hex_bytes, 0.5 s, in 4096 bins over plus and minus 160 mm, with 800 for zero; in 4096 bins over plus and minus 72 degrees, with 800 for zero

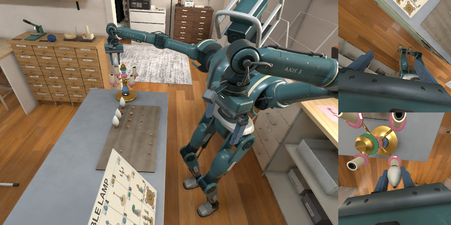R -322 534 1183, 0 100 -1, -96 -1 -29, 33. L 170 362 406, 0 100 0, -40 0 92, 110. Base. Camera 763, 3 62 79, 100 -5 0

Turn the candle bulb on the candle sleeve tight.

8027FE804808802E2DFCA800800800800800800000800800800
